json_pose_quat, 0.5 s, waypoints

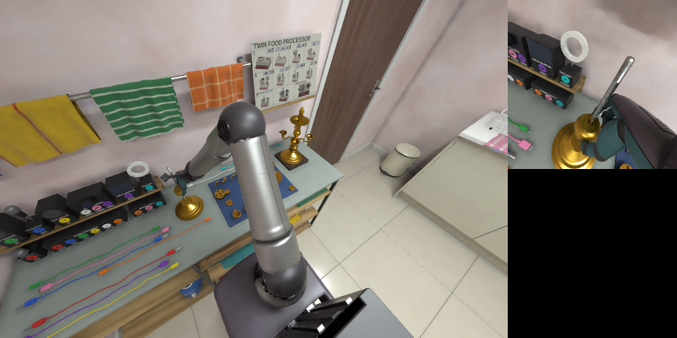R 596 165 995, -3 33 -95, 100 5 -1, 31, tips 14 17 124, 15 80 125, 6 45 63, -10 43 56, -22 42 51. Base. Camera 11 113 1655, 58 -35 -74, -52 -86 0
{"arm": {"position": [0.596, 0.165, 0.995], "rotation": [0.124, -0.681, -0.713, -0.110], "gripper": 0.031, "thumb": [0.014, 0.017, 0.124], "index": [0.015, 0.080, 0.125], "middle": [0.006, 0.045, 0.063], "ring": [-0.010, 0.043, 0.056], "little": [-0.022, 0.042, 0.051]}, "base": [0.000, 0.000, 0.000]}

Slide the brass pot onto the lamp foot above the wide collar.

{"arm": {"position": [0.595, 0.164, 0.917], "rotation": [0.122, -0.681, -0.713, -0.110], "gripper": 0.016, "thumb": [0.016, 0.039, 0.120], "index": [0.017, 0.058, 0.121]}}
